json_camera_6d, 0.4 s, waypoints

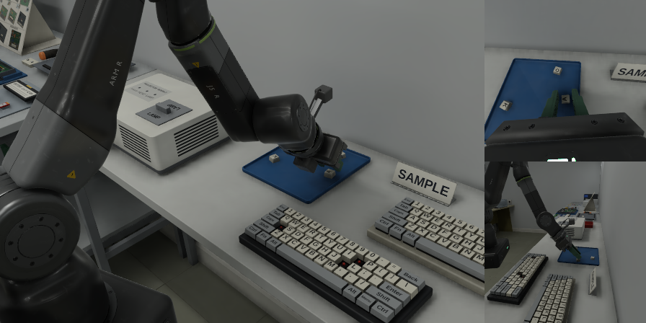R 174 2 997, 48 32 82, 79 25 -56, 26. Camera 573, -10 -85 -52
{"arm": {"position": [0.174, 0.002, 0.997], "rotation": [0.383, -0.914, 0.131, 0.791, 0.251, -0.558], "gripper": 0.026}}

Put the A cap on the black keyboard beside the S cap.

{"arm": {"position": [0.175, 0.009, 1.002], "rotation": [0.384, -0.914, 0.131, 0.790, 0.251, -0.560], "gripper": 0.000}}
